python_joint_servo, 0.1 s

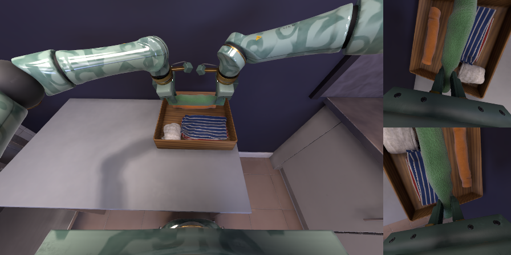R joints 122 21 -124 91 -100 67 -42, 575 -109 992, 29 3 -96, 96 0 29, 18. L joints 100 26 -92 90 105 -88 0, 576 72 993, 28 -16 -95, -96 0 -29, 17. Torso joints 309. Base. Head 0 52. Camera 153 -1 1338, 62 0 -79, 0 -100 0
right.servo_j([2.135, 0.365, -2.163, 1.595, -1.749, 1.171, -0.737])
right.gripper.move(0.018)
left.servo_j([1.738, 0.451, -1.597, 1.573, 1.841, -1.531, 0.006])
left.gripper.move(0.017)
torso.move(0.309)
base.move(0.000, 0.000, 0.000)
head.move(0.000, 0.908)

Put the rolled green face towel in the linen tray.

right.servo_j([2.091, 0.341, -2.158, 1.510, -1.707, 1.186, -0.813])
right.gripper.move(0.016)
left.servo_j([1.713, 0.422, -1.592, 1.488, 1.870, -1.534, -0.052])
left.gripper.move(0.015)
head.move(0.002, 0.907)
